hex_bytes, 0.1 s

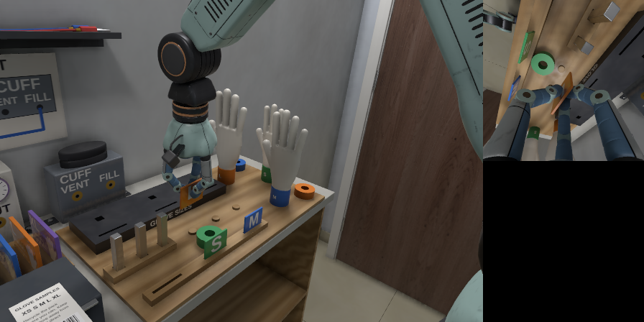R -76 312 560, 0 99 11, -75 -7 66, 1, tips 0 -10 145, 6 5 143, -6 5 143. Camera 424, 3 40 92, 100 -7 0

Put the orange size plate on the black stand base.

7198958237E27DE809FFF800800800800800800800800800
